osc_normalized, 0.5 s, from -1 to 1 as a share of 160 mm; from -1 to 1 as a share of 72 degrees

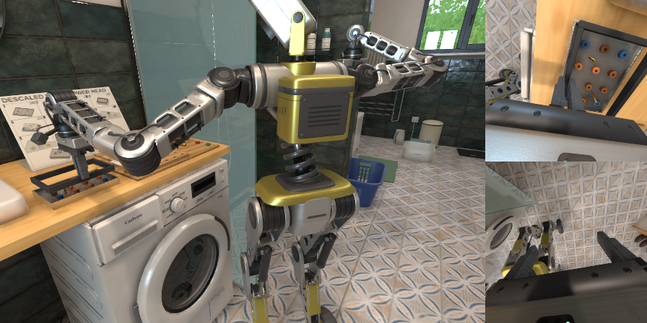R 241 -329 1130, 0 0 -100, 0 -100 0, 110. L 92 644 955, 0 0 -100, 75 66 0, 7. Base. Camera -689 356 1257, 90 -23 -37, -25 -97 -2

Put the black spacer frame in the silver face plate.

[0.000, 0.000, 0.000, 0.000, 0.000, 0.000, -1.00, -0.004, 0.001, -0.051, -0.001, 0.001, 0.006, 0.99, 0.000, 0.000, 0.000]
